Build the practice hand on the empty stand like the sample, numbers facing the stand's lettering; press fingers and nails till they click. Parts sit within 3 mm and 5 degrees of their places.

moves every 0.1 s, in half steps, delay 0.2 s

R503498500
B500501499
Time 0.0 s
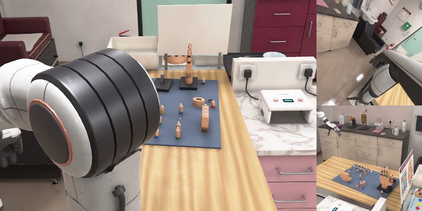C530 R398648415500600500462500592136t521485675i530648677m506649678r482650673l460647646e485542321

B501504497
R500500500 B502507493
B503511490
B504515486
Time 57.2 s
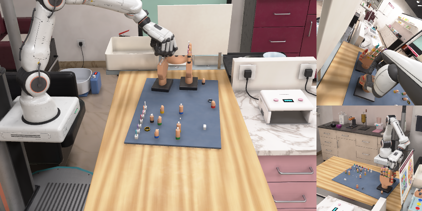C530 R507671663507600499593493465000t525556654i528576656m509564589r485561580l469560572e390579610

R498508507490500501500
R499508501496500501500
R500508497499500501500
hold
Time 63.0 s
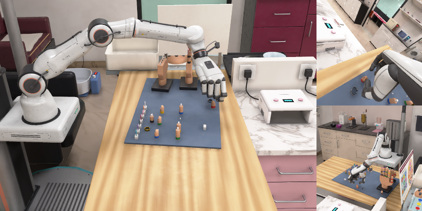C530 R560694592502600497543496410021t524537654i524597656m509561605r486557594l469555584e438615603

R496516498
R496516498
R499520499
R499520499
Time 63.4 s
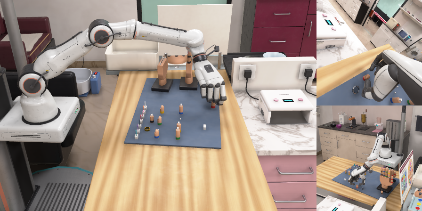C530 R559699592502600497543496410021t524537654i524597656m509562605r486557594l469555584e438616604

R497514500
hold
R499498499
hold
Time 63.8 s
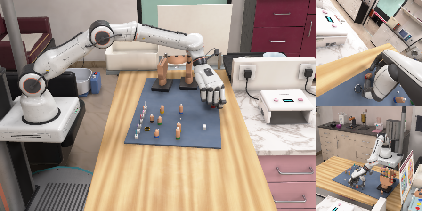C530 R559703592502600497543496410021t524537654i524597656m509562605r486557594l469555584e439617604

hold
Rt500503500i500498500
Rt500505500i500495500
hold
Ri500495500
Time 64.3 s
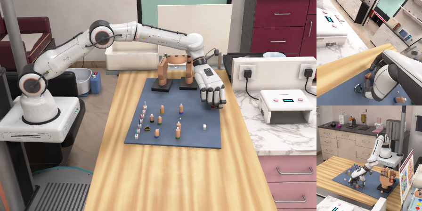C530 R559703592502600497543496410018t524538654i524595656m509561605r486557594l469555584e439617604

Rt500501500i500495500
Rt500501500i500495500
Rt500502500i500495500
Rt500503500i500495500
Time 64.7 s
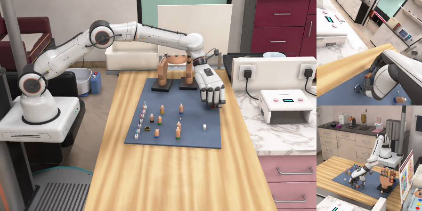C530 R559702592502600497543496410012t524542654i525589656m509561605r486557594l469555584e439617604

Rt500504500i500495500
Rt500504500i501495500
Rt501500500i500498500
Rt500501499i500498498m500500499r500500499
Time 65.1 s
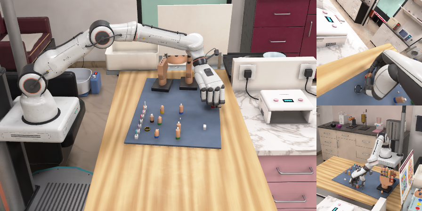C530 R559702592502600497543496410006t524545655i525584657m509561605r486557594l469555584e439617604

Rt501504498i501495497m500500496r500500496l501501497
Rt500507497i501494496m500499495l501501496
Ri501494497m500500495r500500496l501501496
R499490499500498500500t501508498i501493498m500500495r500500496l501501496
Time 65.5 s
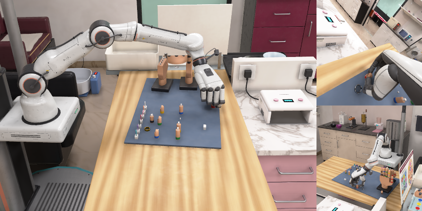C530 R559702592502600497543496410004t524546654i526582656m509561603r486557591l470556582e439617604

R497484497500496500500m500500495r500500496
R499484493500486500500m500500496r500501496l500501497
R501492489500474500500m500500496r500501496l500501497
R501496483501462499500m500500496r500501496l500501497
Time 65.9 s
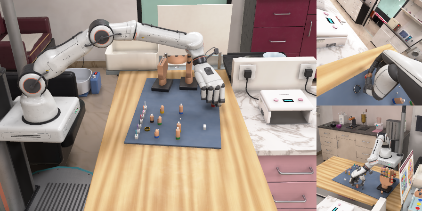C530 R559701592502600497546496411003t524547654i526582657m509561596r486557586l470557578e438616604

R501496477501452499500
R503494476501444499500m500501497r499501497l500501497
R503494476501440499500
R503496479501440499500m500502498r499502498
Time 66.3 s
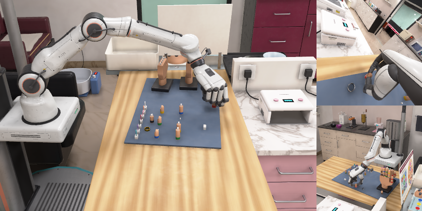C530 R560700588502600497571496430003t524547654i526582657m509561591r486558582l470558574e433608599

R504496480501442499500
R504496483501450499500
R502494485503458497500r500502499
R501496489504462499500
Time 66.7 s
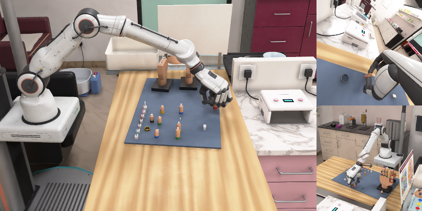C530 R561700584503600498594496467004t524547654i526582657m509563589r486560580l469559572e429601591

R500498494503460500500
R500498503501460499500
R498498507501458499500
R498496513501456499500
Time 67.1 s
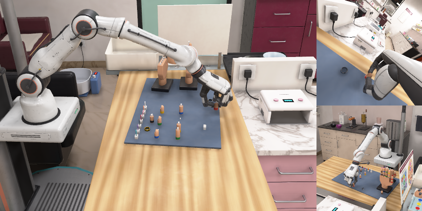C530 R562699582503600499600497496004t524547654i526582657m509564589r486561579l469559572e428601586

R498498515503454500500
R496498520503452500500
R496498522504448499500
R494498524504450499500
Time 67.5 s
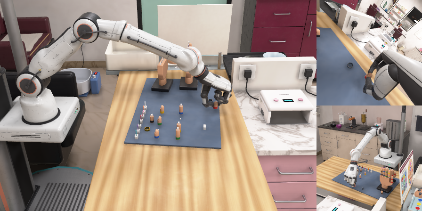C530 R562699585504600499596497528004t524547654i526582657m509564589r486561579l469559572e430603583

R493500522503458500500
R495498518503470500500
R495498512504480502500
R495500507503488503500
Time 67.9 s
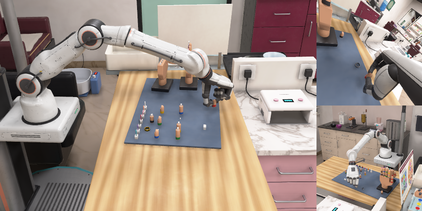C530 R561699590504600500581496558004t524547654i526582657m509564589r486561579l469559572e434609580

R497500503
hold
hold
hold
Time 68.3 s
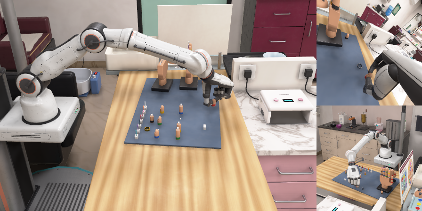C530 R561699591503600502576497564004t524547654i526582657m509564589r486561579l469559572e437612579

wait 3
R500506503499500496500
R500516503499500493500
R499516501
R499508499
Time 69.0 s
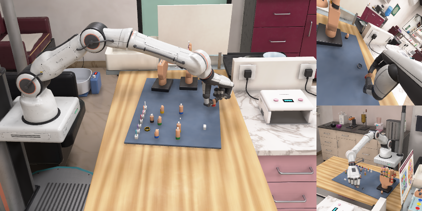C530 R561701592505600501576496564004t524547654i526582657m509564589r486561579l469559572e436612579

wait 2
Rt501505498i501495497
R499498501t500502499i500498499
Rt500499500i500501500
R499496499t500499500i500501500
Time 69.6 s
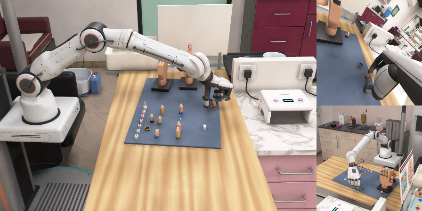C530 R561702592506600501577495564005t524547654i526582657m509564589r486561579l469559572e436612580

R499490499t500498500i500502500
R499482499t500498500i499502500
R497470500t500494500i499507500m500499503r500499502l500499502
R497464500500502500500t500494500i499509500m500499508
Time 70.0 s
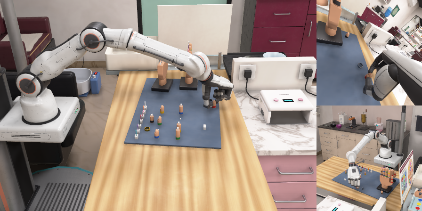C530 R561701592506600501576495564008t524544654i525584657m509564589r486561579l469559572e436612580

R500468497500512500500t500497500m500499508r500497508l501498507
R503478495500524500500m499500509r500498506l501498505
R506484492501534499500m499500508r500496506l501497505
R509484489500542497500m500500506r500498505l501498504
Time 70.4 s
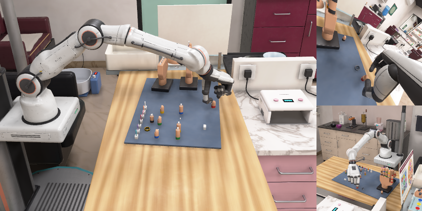C530 R562695591506600501580495559017t524539654i524593657m509562597r486558585l469557577e434609580

R511486488500546497500m500500503
R513488488500548497500m500500502r500500503l501500502
R512490486499546499500r500501502l500501502
R509490489499544499500r500501502
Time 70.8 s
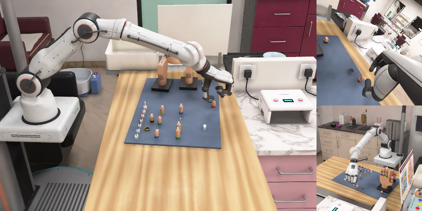C530 R564693589507600501595493531017t524539654i524594657m509562604r486556591l470554582e430603583

R509492489499542499500l500501502
R508492490497542497500
R509490492497542497500
R505492493497542497500
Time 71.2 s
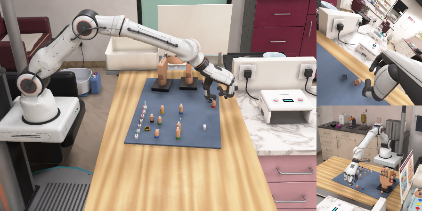C530 R567691586507600500600493498017t524539654i524594657m509562605r486557593l470555584e429601586

R499496496497544497500
R491496502497548497500
R484496509497554497500
R479498513496554498500
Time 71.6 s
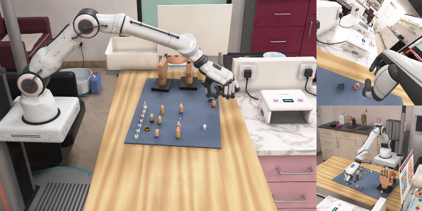C530 R567690585509600498594491466017t524539654i524594657m509562605r486557593l470556585e428601590

R479502516496552498500
R479502516497546500500
R479504516497538500500
R482502513496528501500
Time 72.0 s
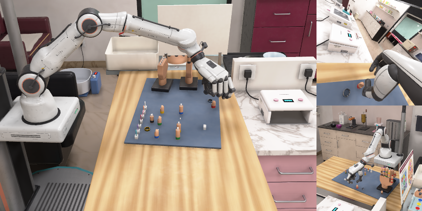C530 R563690589509599494574489433017t524539654i524594657m509562605r486557593l470556585e429603597

R485502508497518503500
R490500504500510503500
R493500501
R497500500500502500500
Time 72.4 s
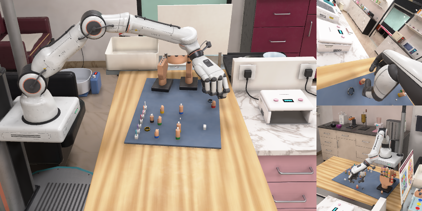C530 R560691591508599491560488421017t524539654i524594657m509562605r486557593l470556585e432606602

hold
hold
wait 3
R497508500500494500500
R497518500499490501500
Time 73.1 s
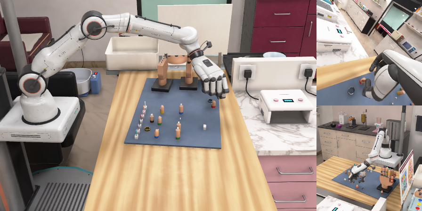C530 R560691591507599491559489420017t524539654i524594657m509562605r486557593l470556585e432607602

R497520500500490500500
R500516500500492500500
R499516499
R499520499
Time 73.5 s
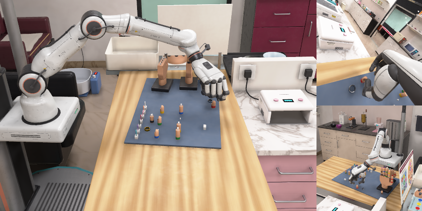C530 R560695591507599491563489424017t524539654i524594657m509562605r486557593l470556585e432606602

R499518499
R499512499501500499500
R496506498
hold
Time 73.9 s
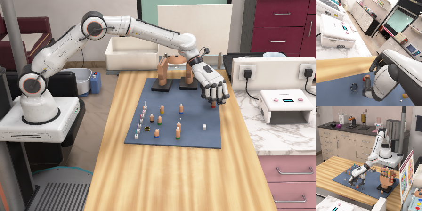C530 R560699592507599491565489425017t524539654i524594657m509562605r486557593l470556585e432607602

hold
hold
Rt500503500i500497499
Rt501505500i501494499
R499498499i501495500
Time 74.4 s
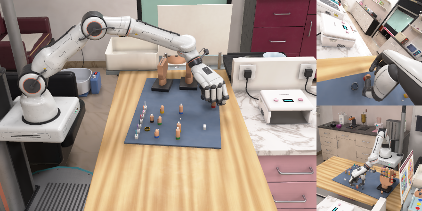C530 R560700592507599492565489425017t524540654i524594657m509562605r486557593l470556585e432607602

Ri500495500
Rt500502500i500495500
Ri501495500
Rt500503500i501495500
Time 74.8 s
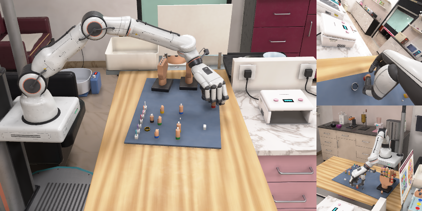C530 R560700591507599492565489425009t525544654i525588657m509562605r486557593l470556585e432607602

Rt500503500i501495500
Rt500504500i500495500
Rt500504500i500495500
Rt500504500i500495500
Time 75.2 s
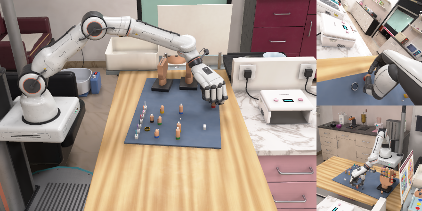C530 R560700591507599492565489425002t525548655i526581657m509562605r486557593l470556585e432607602

Rt500499500i500499499
Rt501503498i501496497m500500498r500500498l501500498
Rt501508496i502492495m500499495r500500496l501500496
R499496499t501511495i502490494r500500496
R499488499m500500495r500500496l501501496
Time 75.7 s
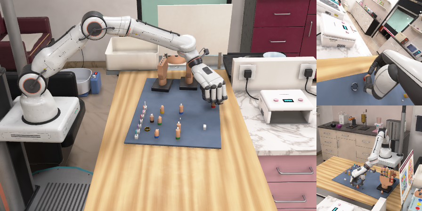C530 R560700591507599492565489425000t525549655i526579657m509562605r486557593l470556584e432607602

R497478500500498500500t501511496i502489495m500500495r500500496l501501496
R493460504500496500500m500500496r500501496
R485446508500496500500m500500496r500501496l500501497
R474430518500492500500i501489494m500500496r500501496l500501497
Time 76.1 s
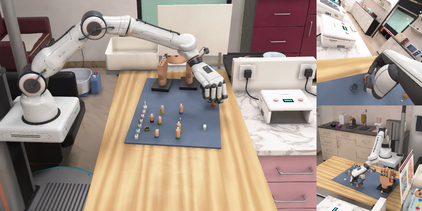C530 R560698592507599492565489425000t525551654i527578656m509561598r486557587l470557579e432606602

R459426532500490500500m500500496r499501496l500501497
R444426545500488500500m500501496l500501497
R433434554501486501500t501510495r499502498
R429442561501486501500m500502498l500501498
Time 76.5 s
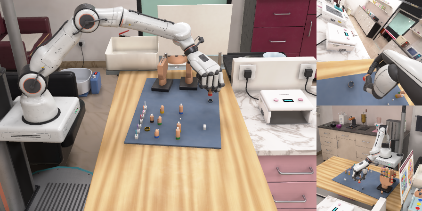C530 R555684596508599492569488429000t525551655i527578657m509561592r486558582l470558575e424598602

R426450564500486503500
R426456567500484503500r500502499
R425460570501484501500
R425464572501484501500
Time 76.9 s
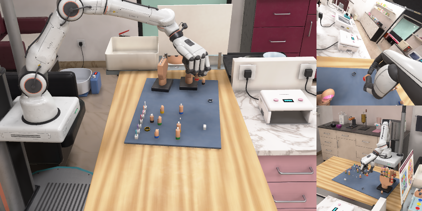C530 R540671609510599493576488437000t525551654i526578657m509563589r486559580l469559572e409586603

R427468574501484504500
R426472577501484504500
R426476580500484503500
R430480584501484501500
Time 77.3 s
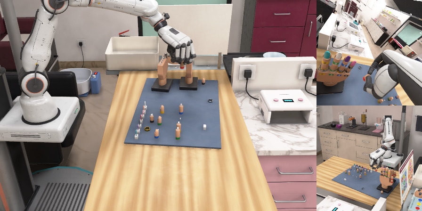C530 R525664625510599494584488446000t525551654i526578657m509564589r486561580l469559572e395579603

R436484587503486503500
R449492586503486503500
R461498589501486501500
R483504574501490501500
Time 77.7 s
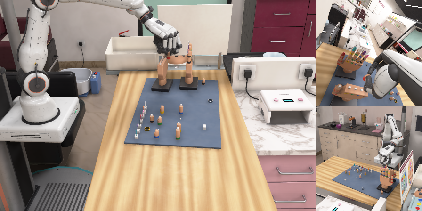C530 R510659644511599495589488456000t525551654i526578657m509564589r486561580l469559572e385576603

R502510560501492501500
R512512535
R512506519501496501500
R507500507
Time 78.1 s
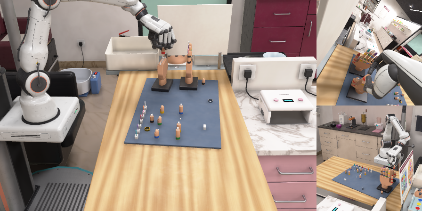C530 R506660660511599495592488463000t525551654i526578657m509564589r486561580l469559572e387578608

R501500501
hold
hold
hold
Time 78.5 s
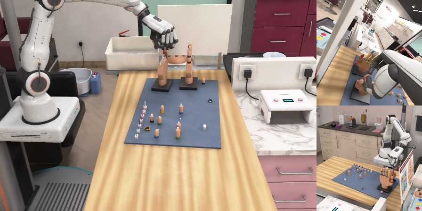C530 R508661663510599496593489465000t525551654i526578657m509564589r486561580l469559572e389579610

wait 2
R500506497497500500500
R502516496493498501500
R500518497
R500514497
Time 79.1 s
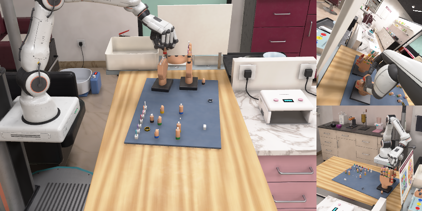C530 R508662663510599495593489465000t525551654i526578657m509564589r486561580l469559572e389579610

R499512499
R499510499
R498506504493500501500
R500506508489500502500
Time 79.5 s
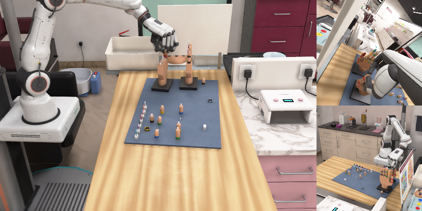C530 R509666663510599493593488466000t525551654i526578657m509564589r486561580l469559572e390580611

R501510507491500502500
R499512501496500501500
hold
R499506499
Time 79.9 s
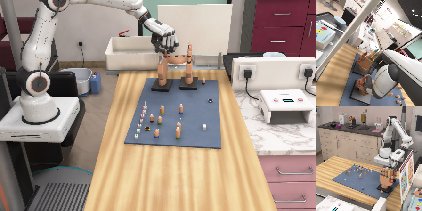C530 R509667664508599488593488467000t525551654i526578657m509564589r486561580l469559572e393581614

hold
hold
R497514497
R497524497
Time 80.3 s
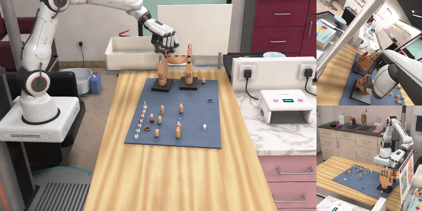C530 R509668664508599487594488467000t525551654i526578657m509564589r486561580l469559572e393582614

R497532494
R497536494499500501500
hold
hold
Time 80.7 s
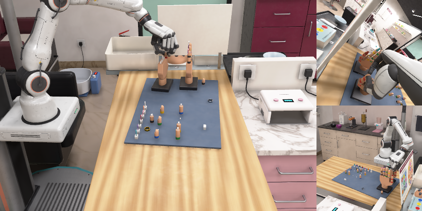C530 R509670664509599487593487467000t524551653i526578656m509564589r486561580l469559572e393582615

R499518496
R499508496
R497500494500500500500
R498496491504500499500
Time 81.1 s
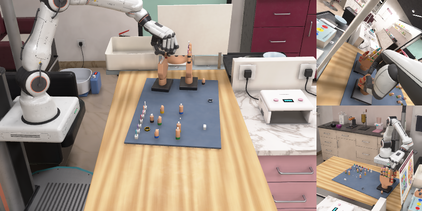C530 R509670664509599487594488467000t524551653i526578656m509564589r486561580l469559572e393582615

R498492489509502498500
R498492489509504498500
R498494491
R499496496501500499500
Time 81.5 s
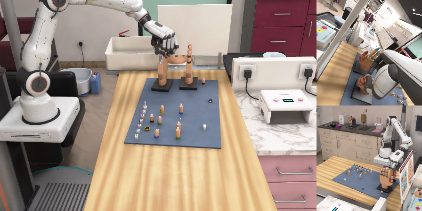C530 R509669664509599490593488466000t524550654i526577656m509564589r486561580l469559572e392581613

hold
hold
Rt501508496i501492496
Rt500503499i500497499
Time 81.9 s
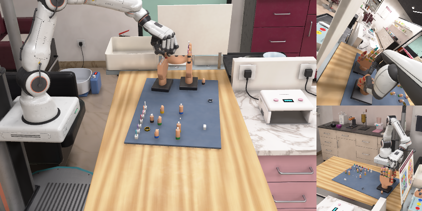C530 R509669663510599493593488465000t524550654i526577656m509564589r486561580l469559572e391580612

Rt500499500i500501500
Rt500499500
Rt500498500i500502500
Rt500498500i500502500
Rt500494500i499507500m500499502r500499502l500499502
Rt501493500i499510500m500499508r500498506
Rt501496500i499508500m500499508r500498505l501497507
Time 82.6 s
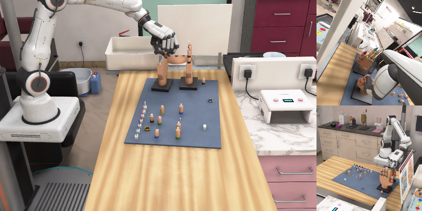C530 R509669663510599493593488465003t524547654i526580657m509564589r486561580l469559572e391580612

Rt500500501m500500509r500498509l501498504
Rt500501500m500500508l501498507
Rt500501500m500500506r500499506l501499506
hold
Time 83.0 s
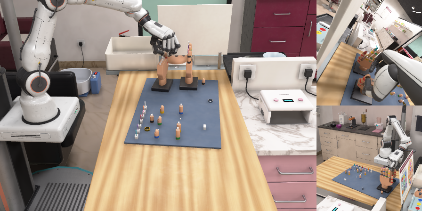C530 R509669663510599493593488465012t525543655i525590657m509562600r486557589l469556578e391580612

Rm500500502r500500502l500500502
R499496499l500500501
R497488497
R497480497
R498474489
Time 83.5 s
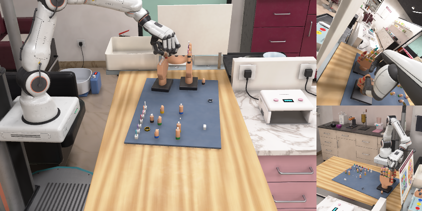C530 R509669663510599493593488465011t525543655i525590657m509562605r486557593l470555584e391580612

R498474477
R501482456501498501500
R503490435
R506498414
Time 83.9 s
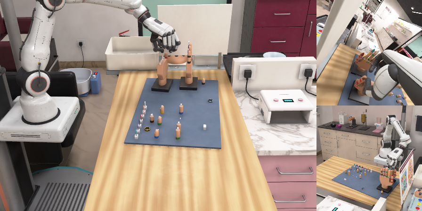C530 R509664661510599493593488465011t525543655i525590657m509562605r486557594l470555584e390579610

R507502403501498499500
R507506394500496500500
R507508391501496501500
R507512391
